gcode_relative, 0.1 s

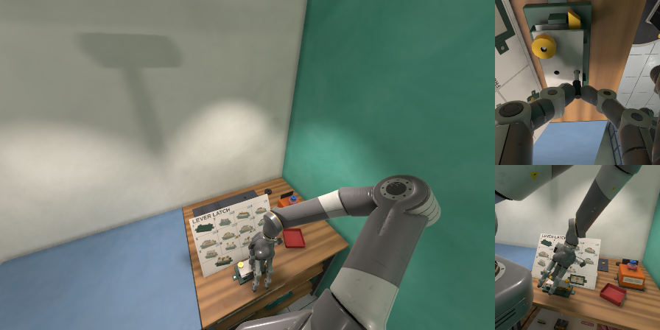R 399 61 97, -11 34 -93, -98 -19 5, 3, tips 0 -14 174, 30 95 177, 0 12 178, -30 94 176. Base. Camera 28 143 906, 82 -13 -56, -15 -99 0

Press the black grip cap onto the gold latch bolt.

G91 G1 X0.5 Y0.2 Z-0.2 A0.0 B0.0 C0.0 S0.0
